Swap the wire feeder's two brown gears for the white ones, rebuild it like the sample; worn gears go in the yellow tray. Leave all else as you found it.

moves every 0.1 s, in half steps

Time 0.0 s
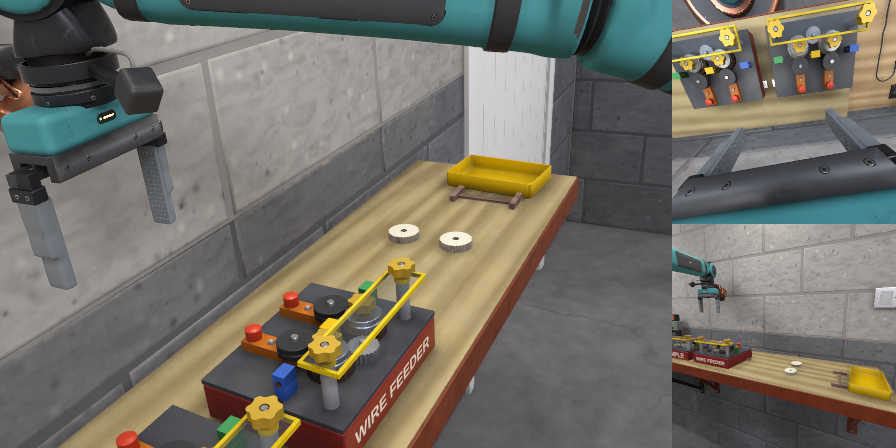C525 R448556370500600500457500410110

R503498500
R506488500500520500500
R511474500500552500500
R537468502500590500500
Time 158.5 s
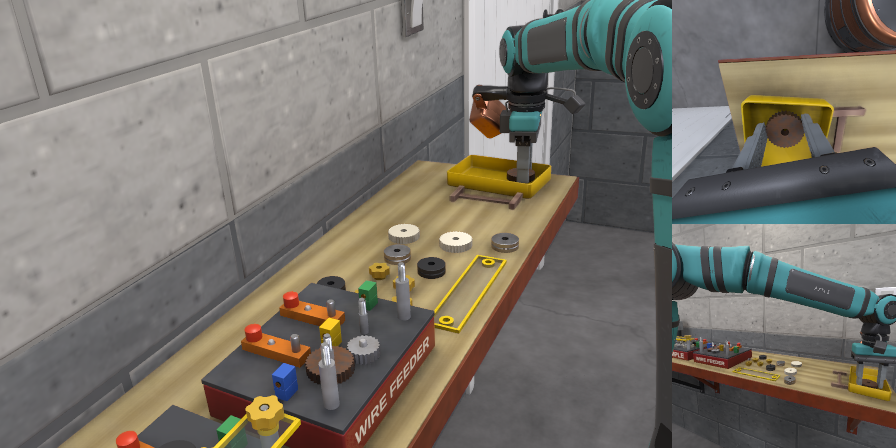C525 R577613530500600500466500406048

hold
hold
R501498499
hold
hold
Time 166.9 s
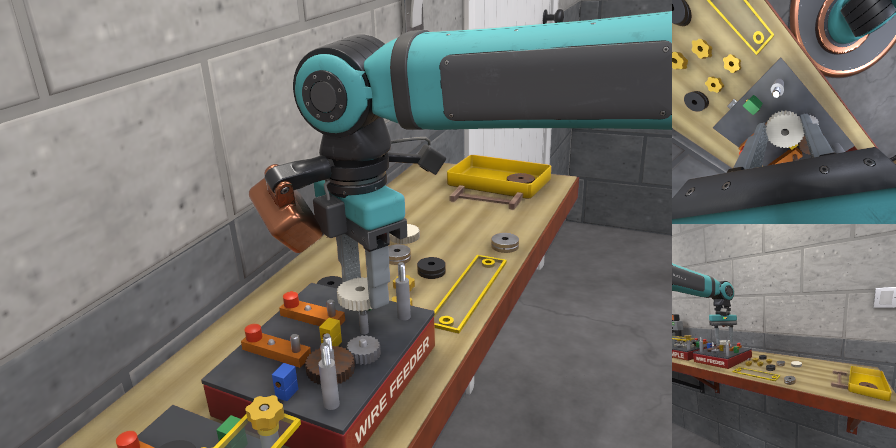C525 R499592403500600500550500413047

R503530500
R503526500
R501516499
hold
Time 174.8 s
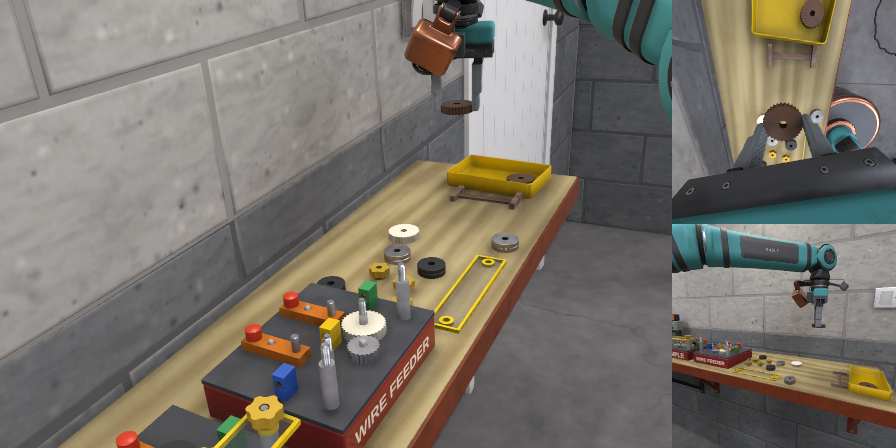C525 R542568503499600499596500472048

R566514640501508499500
R564534634501508499500
R558556626501508499500
R551586605503508500500
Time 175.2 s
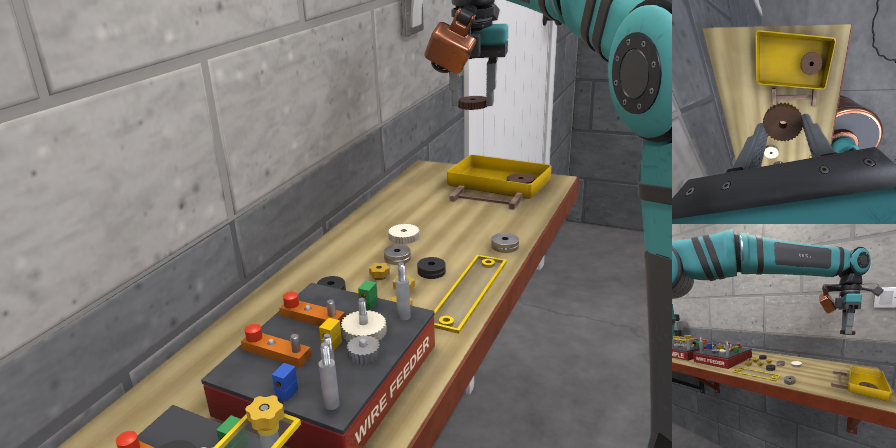C525 R553575526500600499595500468048

R540610585503506500500
R530628559503504500500
R518632538501504499500
R511612517
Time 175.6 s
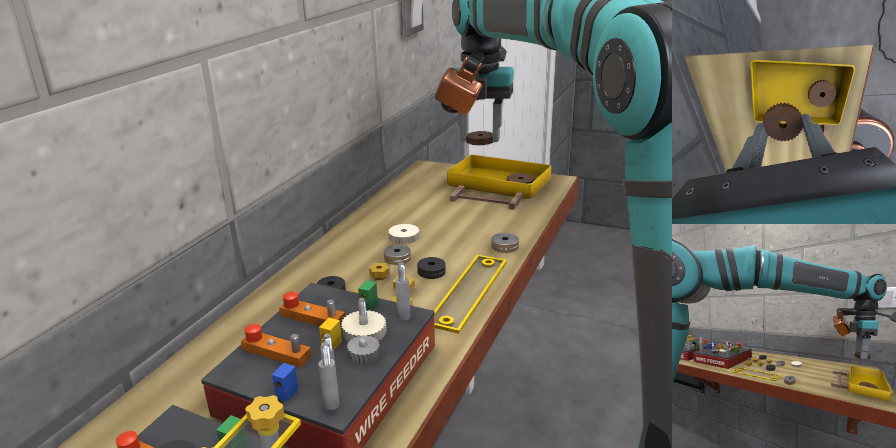C525 R558597536500600500594500465048

R505582506
R503544500
R501518499
R500502497
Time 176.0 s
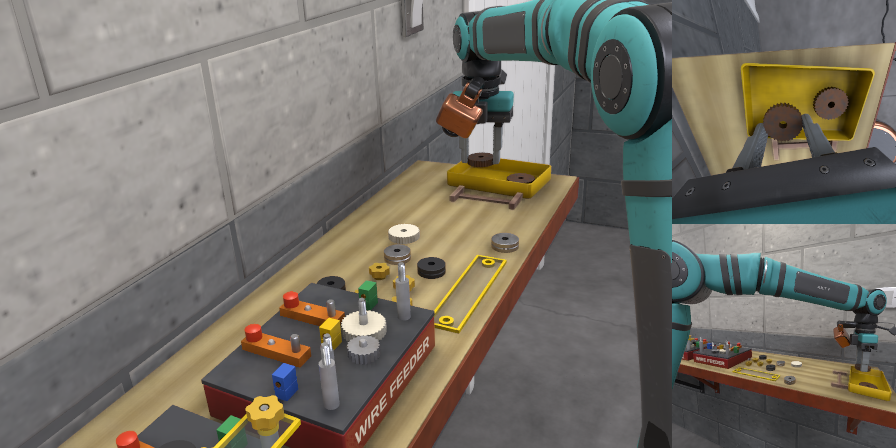C525 R558605537500600500593500464048

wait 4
R500496497
hold
hold
R502508496
R502522496
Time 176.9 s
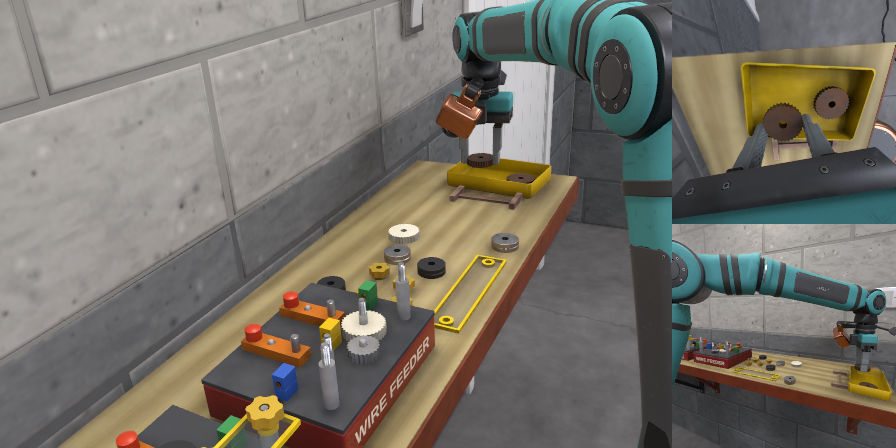C525 R558606537500600500593500464048

R502536496
R500540497
R500538497
R500528497
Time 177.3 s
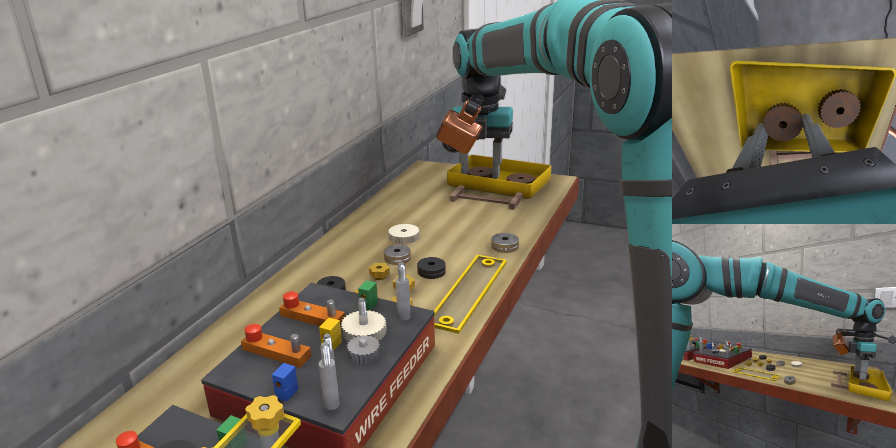C525 R558613537500600500593500464048

R500514497
R500504497
hold
hold
R501498499500500500510
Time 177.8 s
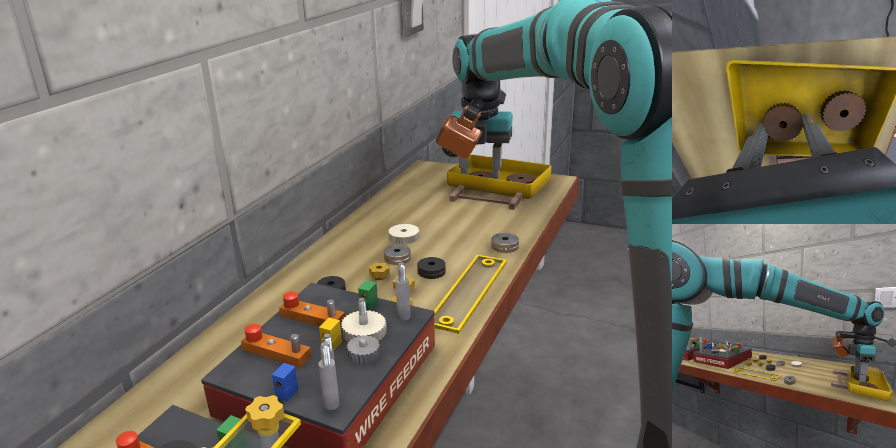C525 R558615537500600500593500464048

hold
hold
hold
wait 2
R500478497
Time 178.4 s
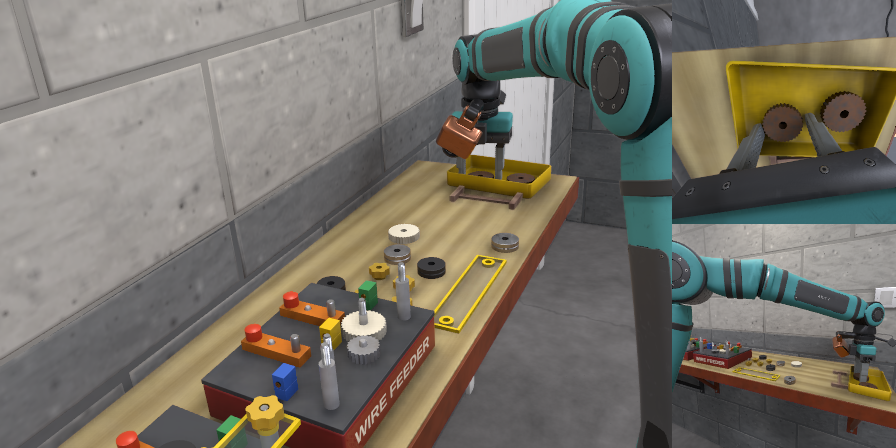C525 R558615537500600500593500464058

R500458494
R491436484
R477430466500496500500
R453440437500492500500
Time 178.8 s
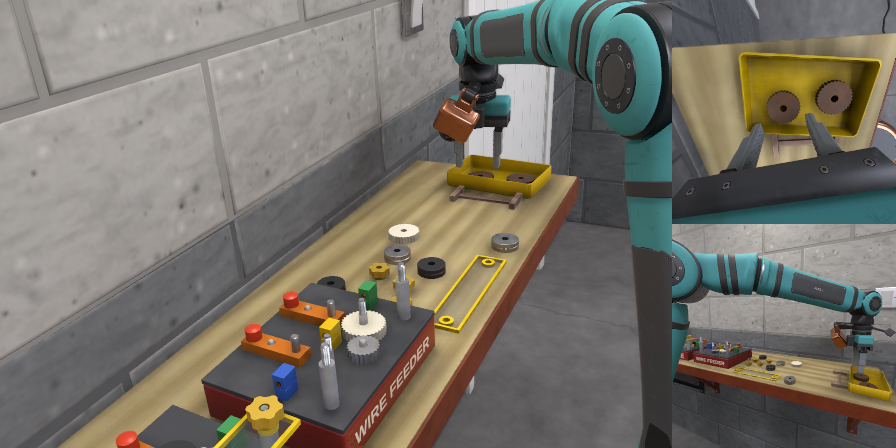C525 R556605534500600500594500465058

R432460411500486500504
R418480390500482500500
R413490385500480500500
R413496385500478500500
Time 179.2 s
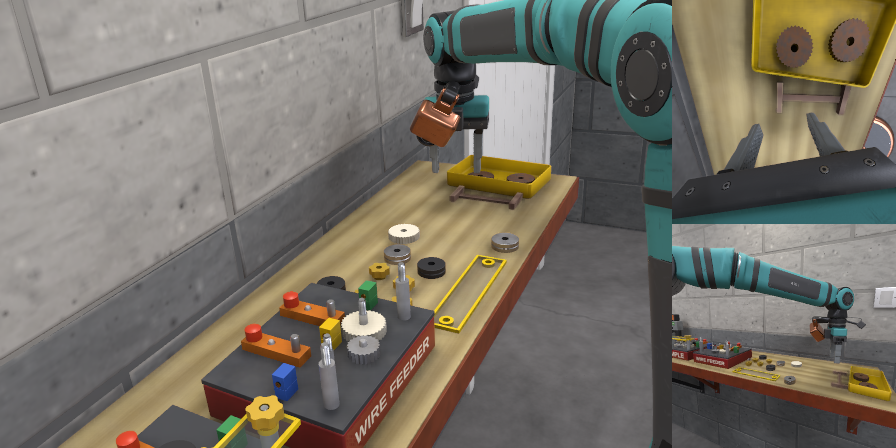C525 R542602516501600500597500475062

R411496386500476503500
R411498386500476503500
R411500386499476501500
R415512390500478500500
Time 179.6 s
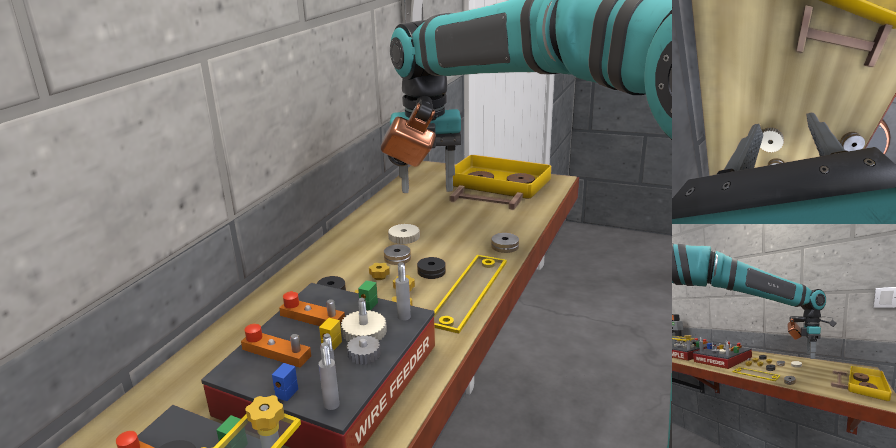C525 R526602497500600500599500489062

R424524399499482501500
R446536427499488501500
R468540456499492501500
R487530482
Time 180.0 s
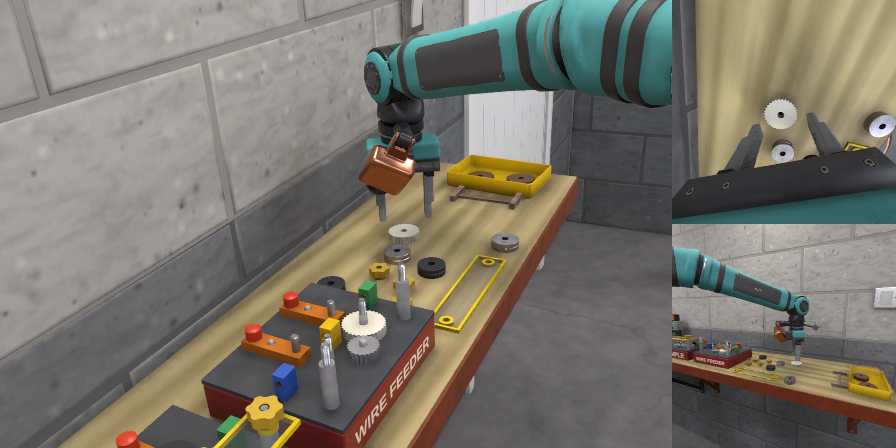C525 R517608485500600500600500497062

R496516493
hold
hold
hold
R499510499
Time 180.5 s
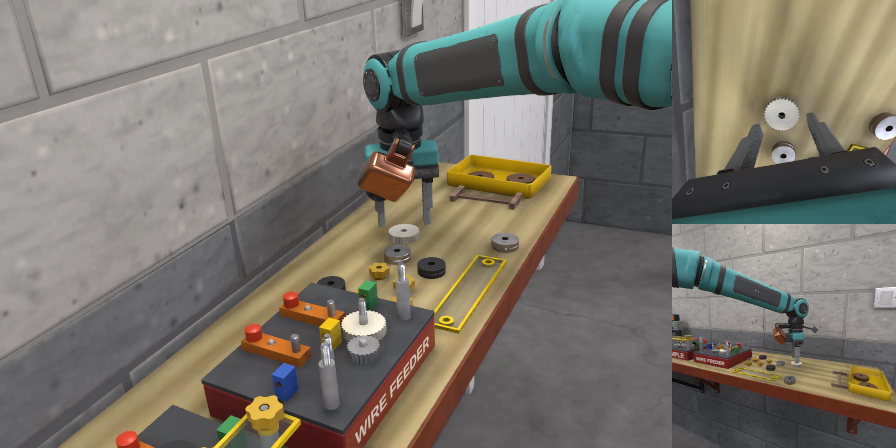C525 R517609485500600500600500497062

R499524499
R499532499
R499528499
R500516497
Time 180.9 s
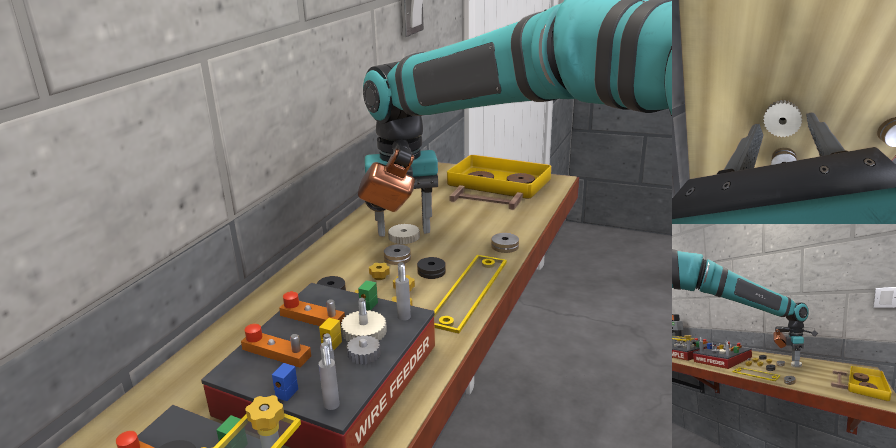C525 R516614485500600500600500497062

hold
hold
R501498499500500500460
R501498499500500500460
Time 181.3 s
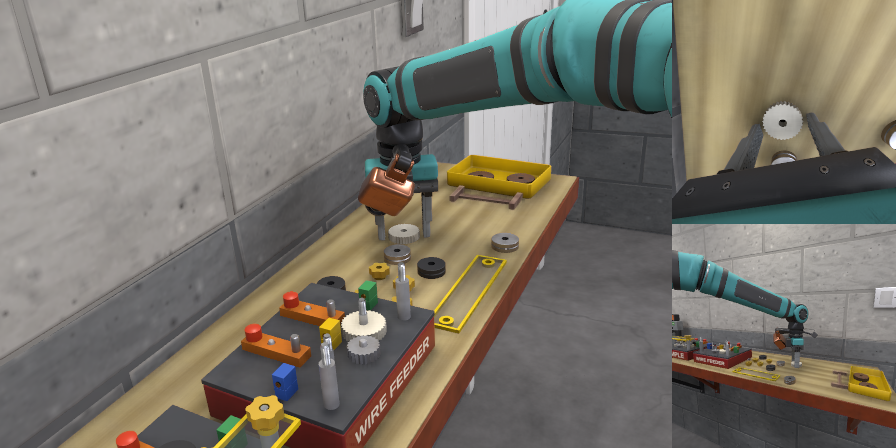C525 R517615485500600500600500497062

R501498499500500500460
R500498497500500500490
R500498497500500500490
R500498497500500500490
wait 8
R500478497
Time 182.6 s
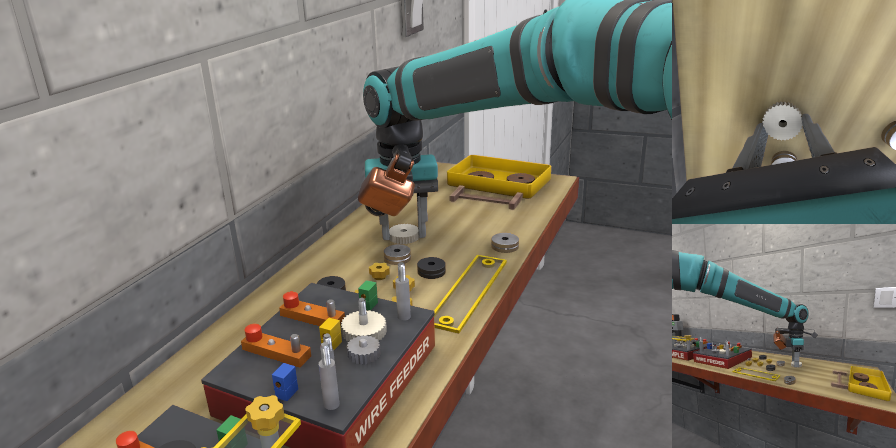C525 R516615485500600500600500497048

R500454494
R497416481
R492392464
R484382436
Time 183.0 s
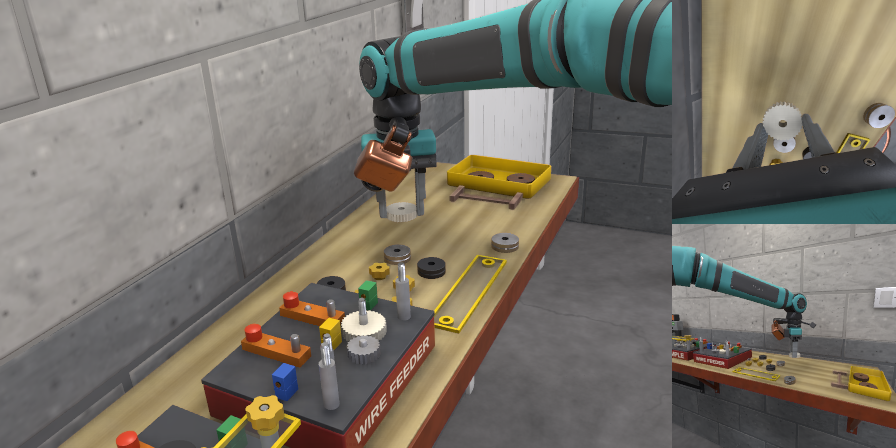C525 R515602481500600500600500497048

R477390410
R472410387
R467426373
R463446363
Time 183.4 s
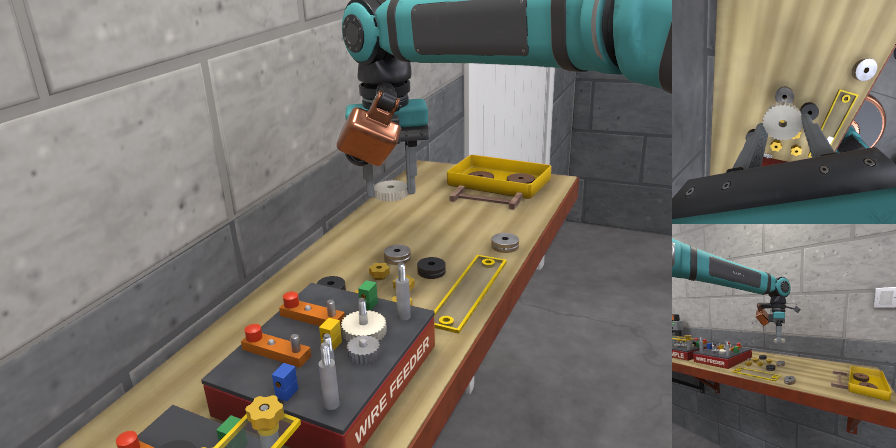C525 R510586462500600500600500497048

R462458358
R461472354499498501500
R461480354
R461488351
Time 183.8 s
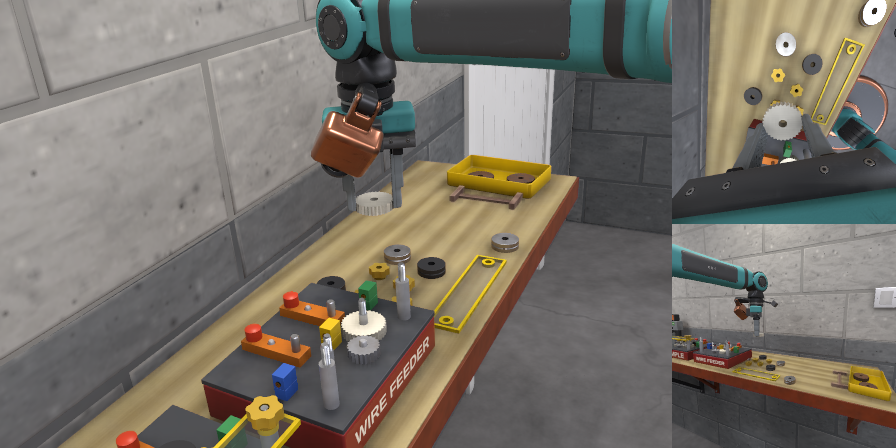C525 R503581438500600500600500498048

R461492351
R461496351
R459498353
R459500353
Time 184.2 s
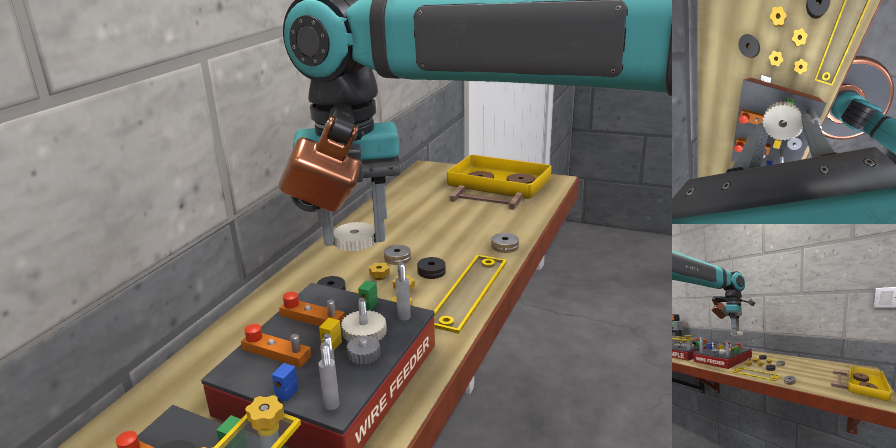C525 R496581412500600501600500498048

R461504354
R462514358
R466526371
R476542406
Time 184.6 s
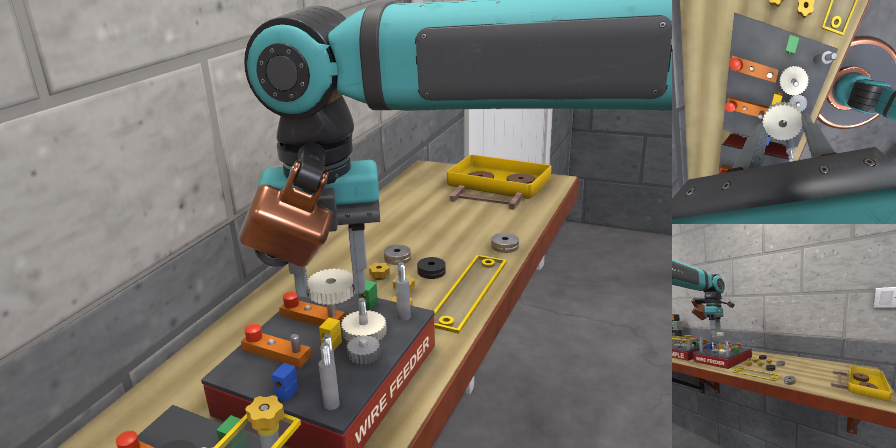C525 R490584389500600501600500498048

R485546443
R494536476499500501500
hold
hold
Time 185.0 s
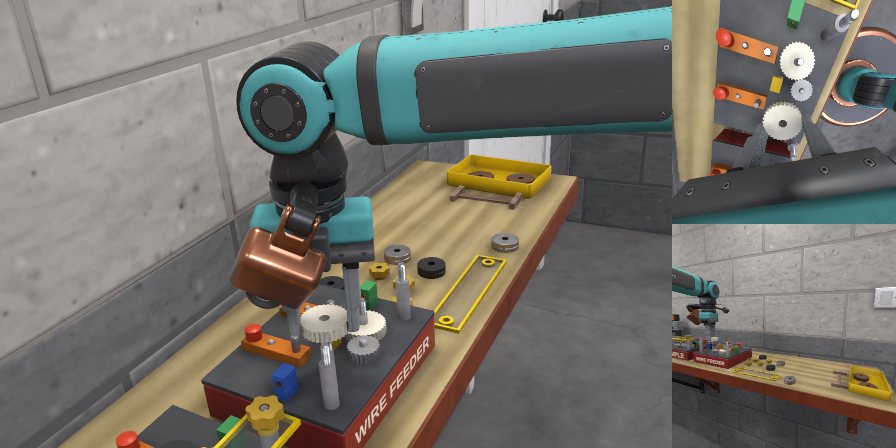C525 R488589384500600500600500498048

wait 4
R503498500
hold
hold
R503508500
R503518500
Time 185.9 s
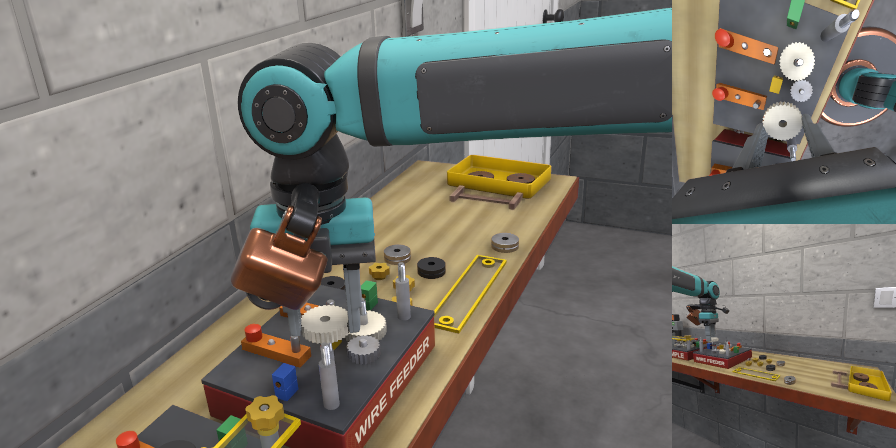C525 R489590384500600500600500498048

R501528499
R501530499
R500530500
R503526500
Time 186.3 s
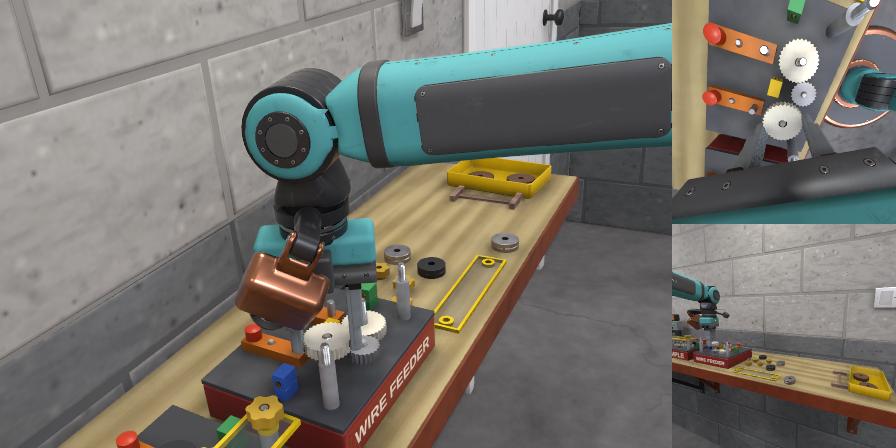C525 R489596384500600500600500498048

R501516499
R501506499
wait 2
R501504499
R500502497
hold
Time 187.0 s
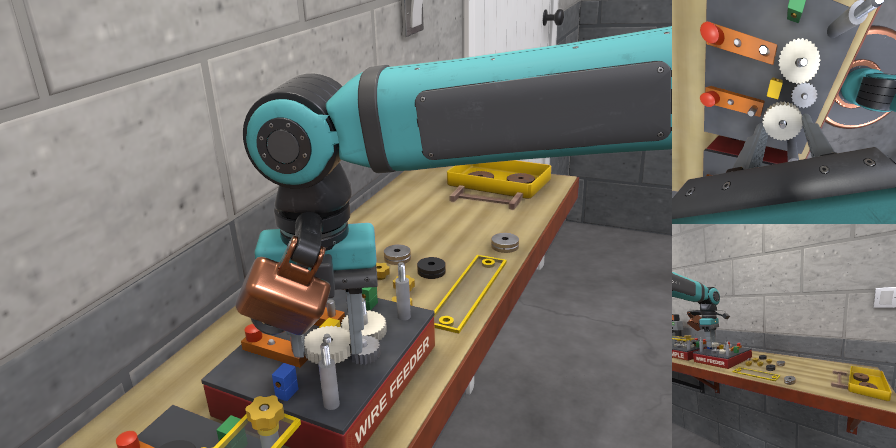C525 R489596384500600500600500498048

R499502496
R500504497
R501502499
hold
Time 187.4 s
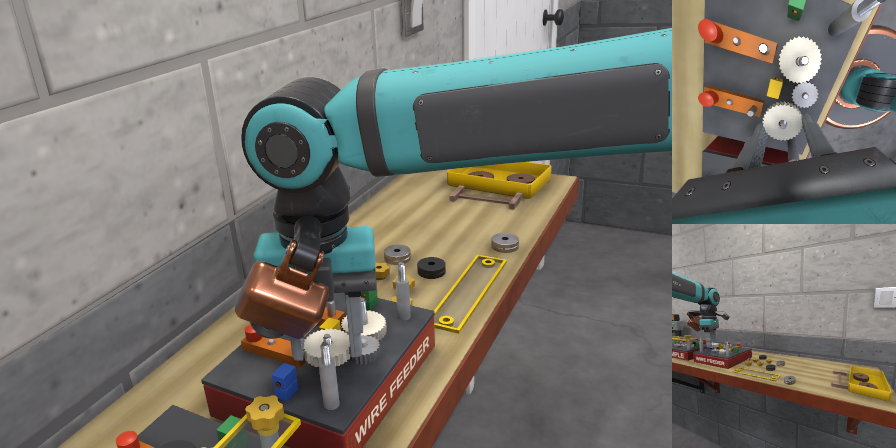C525 R488597384500600500600500498048

hold
hold
R503510500
R503522500
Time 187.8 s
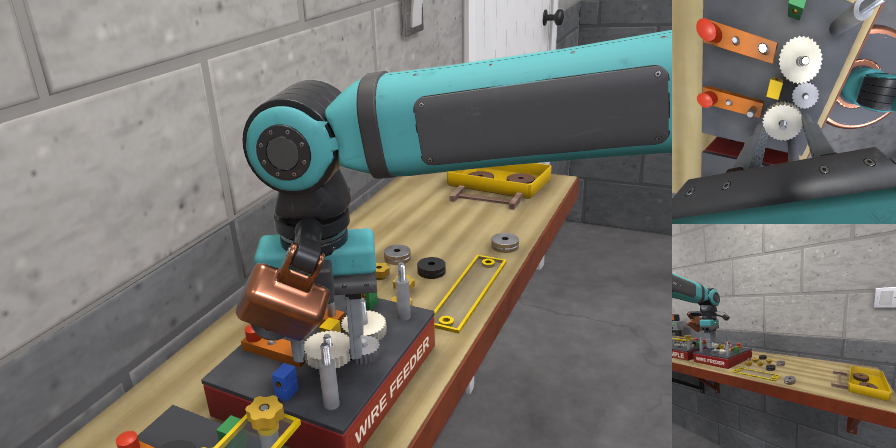C525 R488598384500600500600500498048

R503530500
R503526500
R503516500
hold
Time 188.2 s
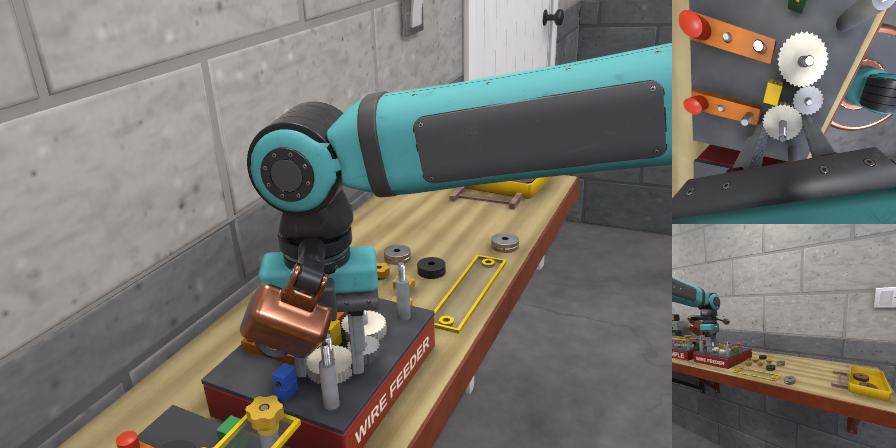C525 R489602384500600500600500498048

hold
R501500499500500500510
hold
hold
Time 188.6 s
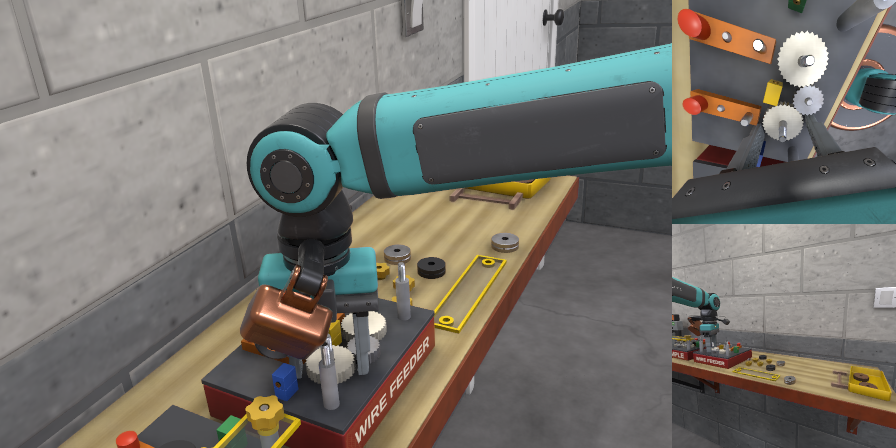C525 R489603384500600500600500498058

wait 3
R503480500
R503456503
R506428516500506500500
R511412536500514500500
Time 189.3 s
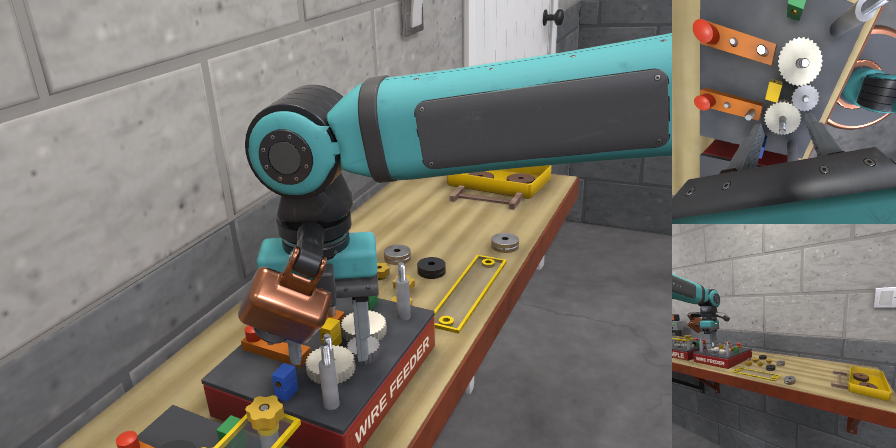C525 R489597385500600500600500498058

R522422572500530500500
R532442606500548500496
R540468632500570500500
R542484643500588500500
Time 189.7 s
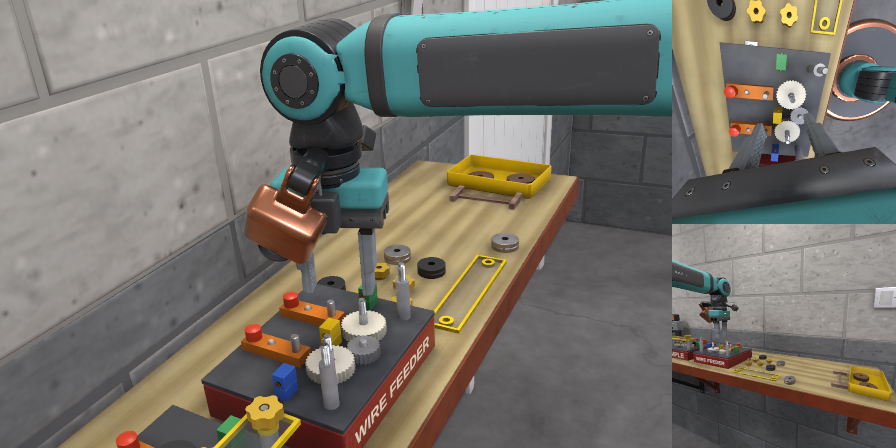C525 R493586401500600499596500473054

R542494646501602499500
R543498648501612499500
R545502646503618497500
R545508646501622499500
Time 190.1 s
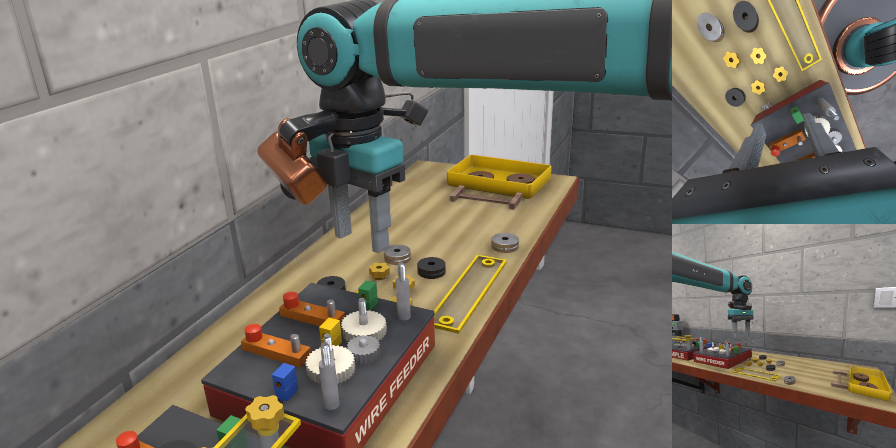C525 R500585426500600499561499421054

R543514645503622500500
R542524643503620500500
R541540639503612497500
R540558632501602499500
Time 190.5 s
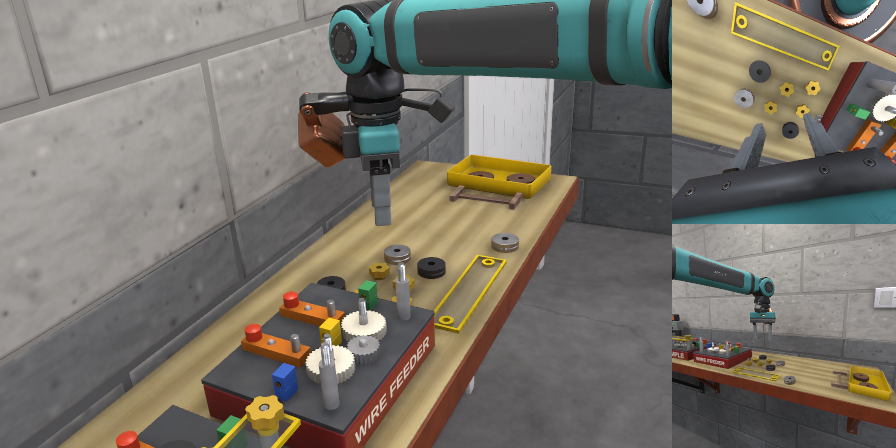C525 R506588447499600499502499400054

R532580612501586499500
R526594587501572499500
R518592552501550499500
R510576526501532499500
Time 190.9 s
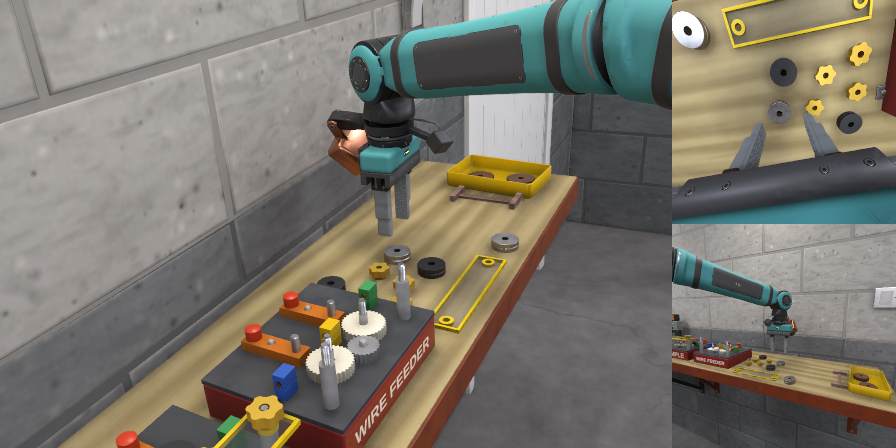C525 R512601466499600499453499412054

R504544507
R501520499
hold
hold
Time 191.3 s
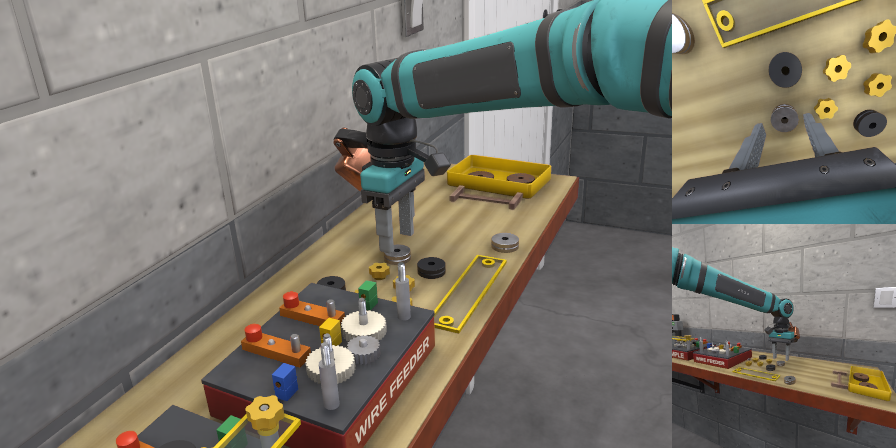C525 R513610468500600499445499416054

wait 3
R500496497
hold
hold
R500510497
R500524497
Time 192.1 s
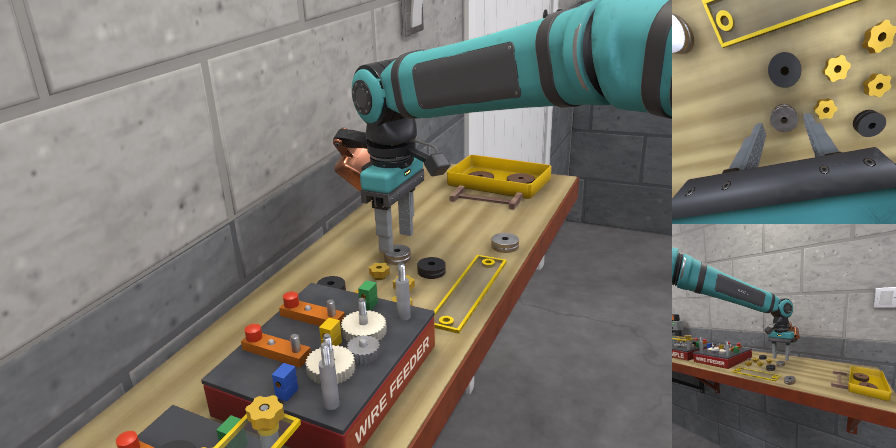C525 R512610468500600500445500416054

R500532497
R500528497
R500516497
hold
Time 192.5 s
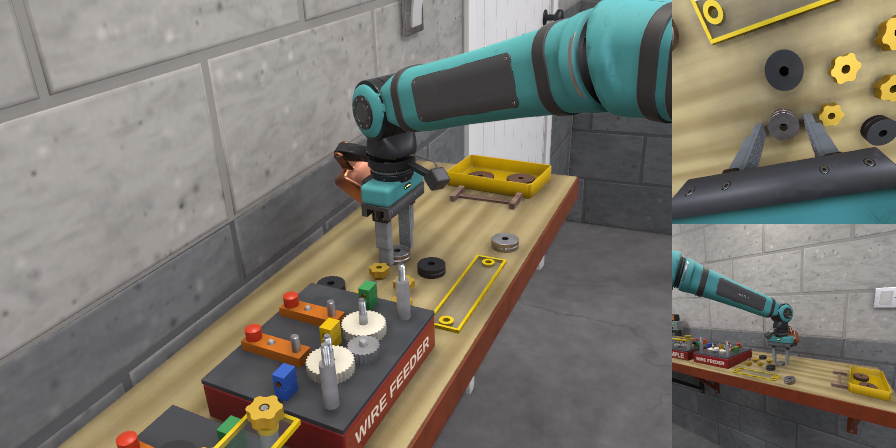C525 R512615468500600500445500416054

hold
R501498499500500500460
R501498499500500500460
R501498499500500500460
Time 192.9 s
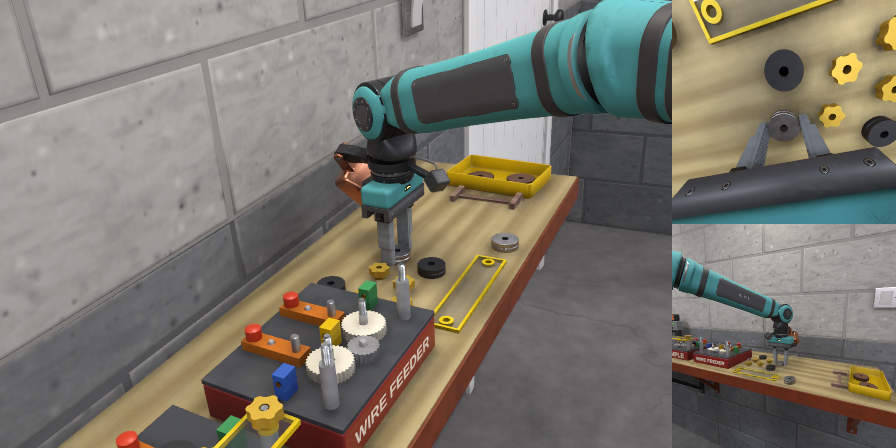C525 R512615468500600499445499416041

R500498497501500501490
R500498497501500501490
R500498497500500500490
hold
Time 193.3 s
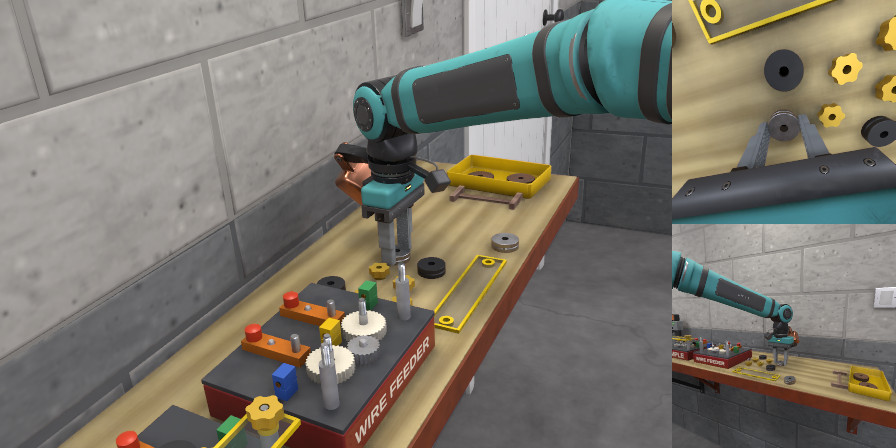C525 R512615468500600500445500416041

R501498499
hold
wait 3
R502480496
R500456494
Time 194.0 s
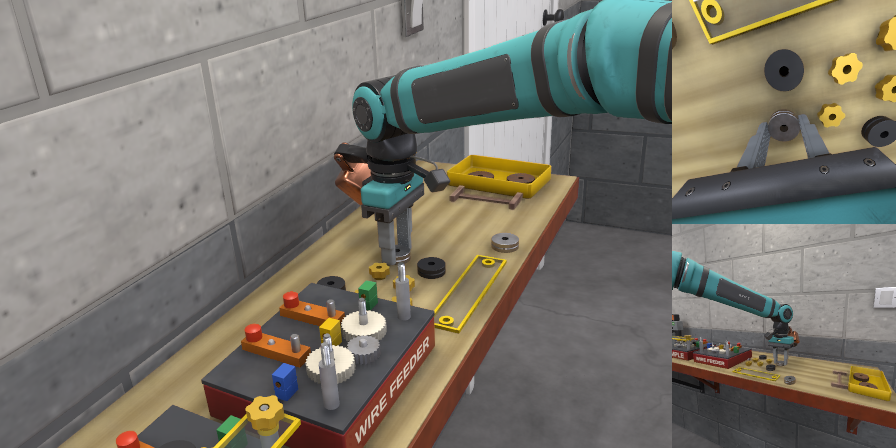C525 R512615468500600499445499416041

R496422484
R493396469
R485386443
R479390418
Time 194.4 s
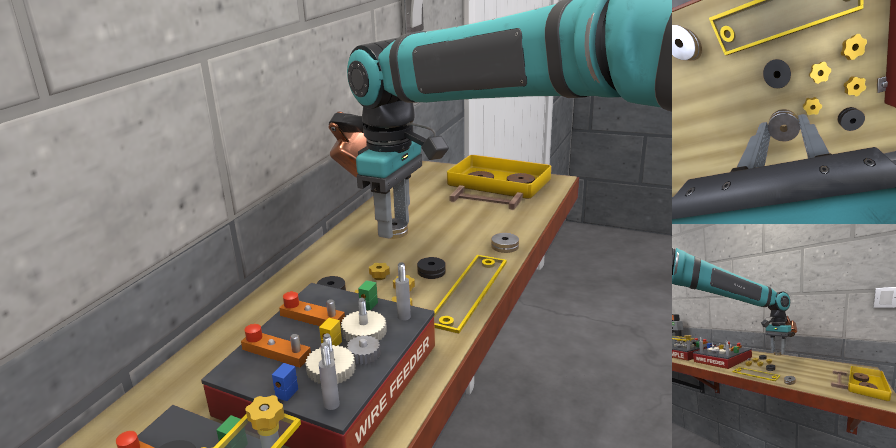C525 R511600464500600500445500416041

R472406395
R467424381500500500500
R463442371
R463456365
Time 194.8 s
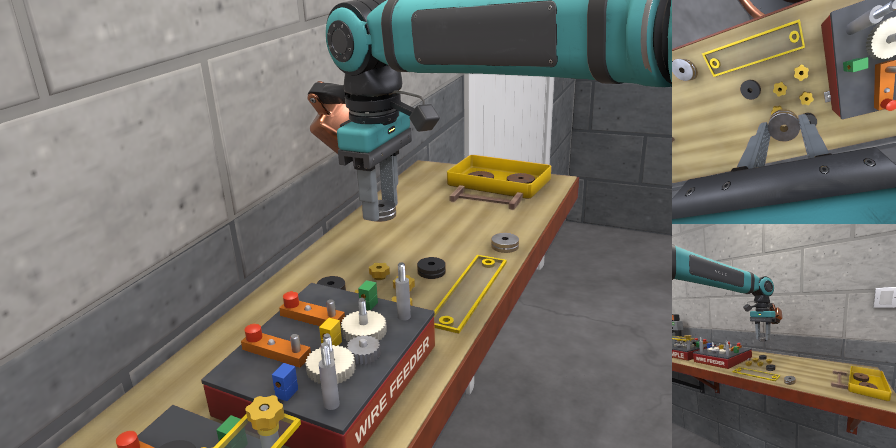C525 R506586445500600500445501416041

R463468363
R462476361
R461486360
R461490360
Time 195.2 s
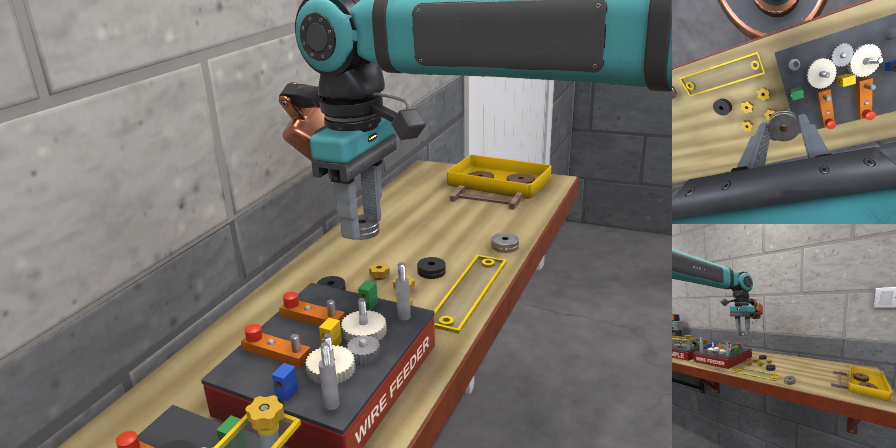C525 R499581421500600501445501416041

R461496360
R461502360
R463514365
R467528378
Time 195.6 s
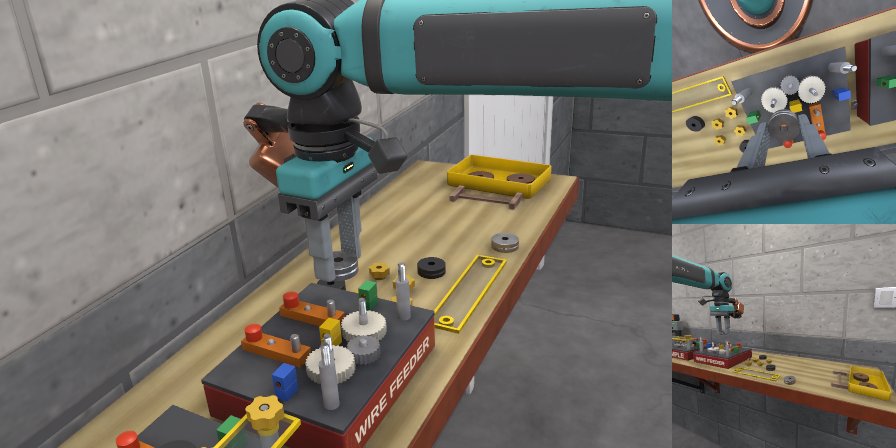C525 R492581397500600501445501416041

R477540413
R485546448
R494532479
hold
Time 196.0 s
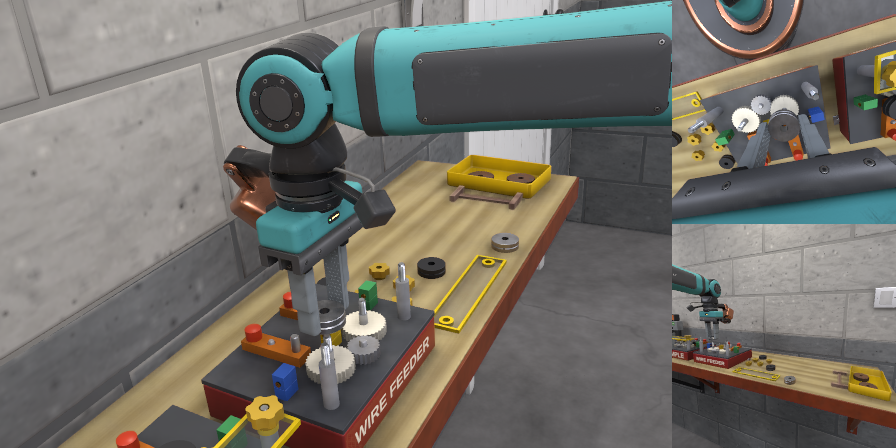C525 R488588386500600500445500416041

R501502499
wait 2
R501498499
R501500499
R501508499
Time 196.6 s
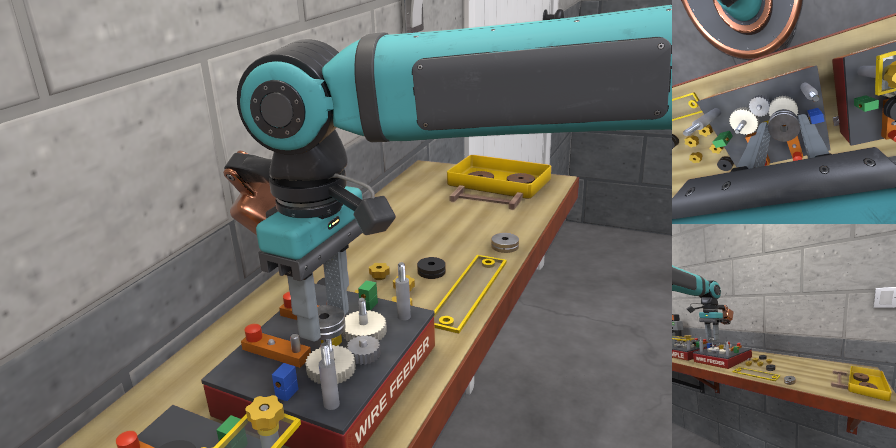C525 R488589386500600500445500416041

R501518499
R501528499
R503530500
R503528500
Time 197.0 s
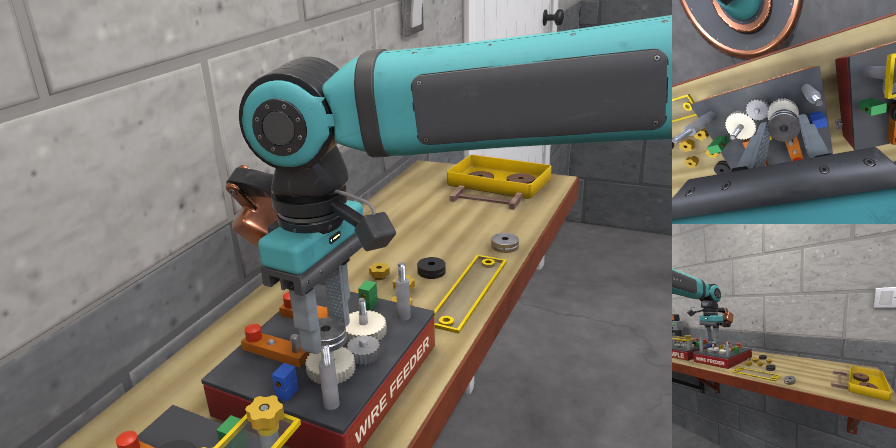C525 R488593386500600500445500416041

R503524500
R501516499
hold
hold
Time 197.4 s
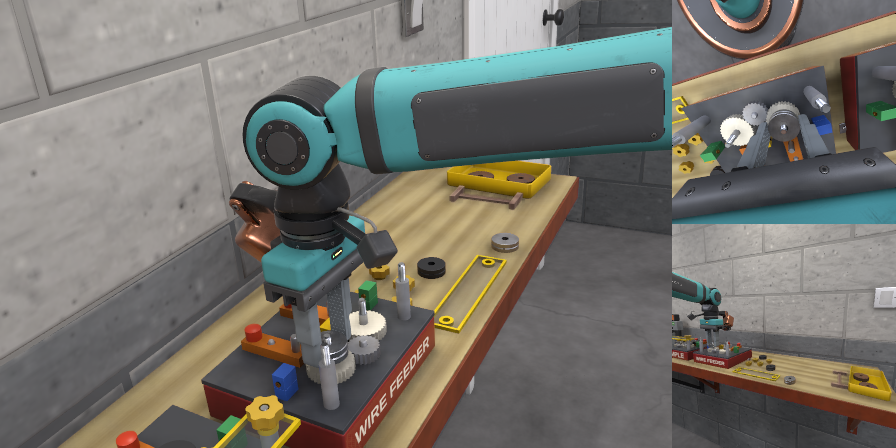C525 R488597386500600500445500416041

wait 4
R503496500
hold
hold
R503508500
R503516500
R501516499
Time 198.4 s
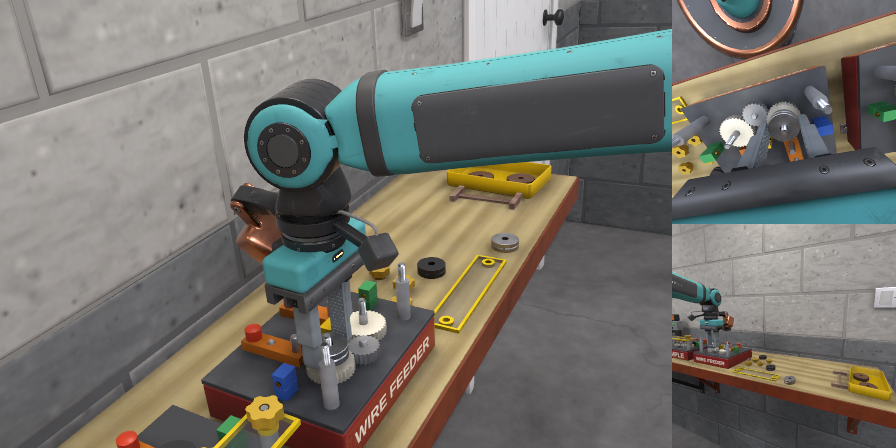C525 R489598386500600500445500416041

hold
hold
hold
R503500500501500501513
hold
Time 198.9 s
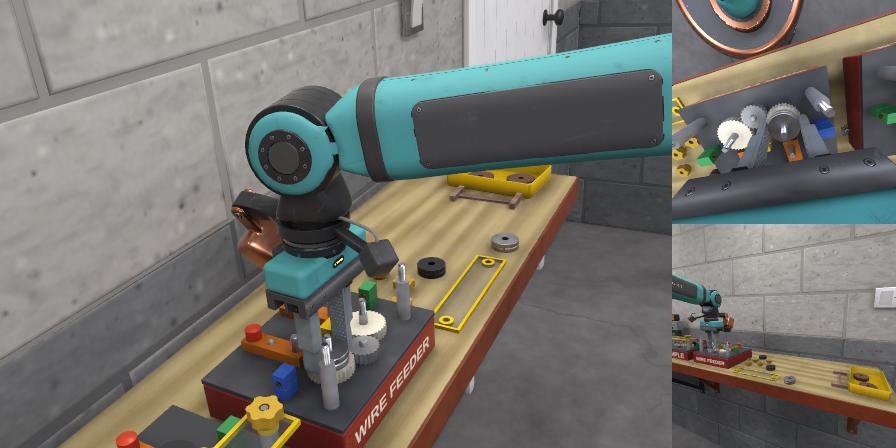C525 R489599386500600500445500416042

hold
hold
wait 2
R501478499
R503456503
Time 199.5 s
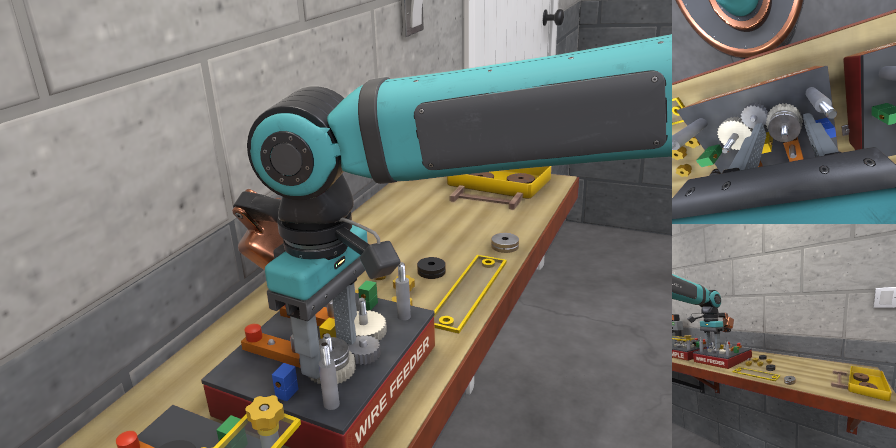C525 R489599386500600500445500416054

R514426515
R530410535
R553410563
R569426586500498500500
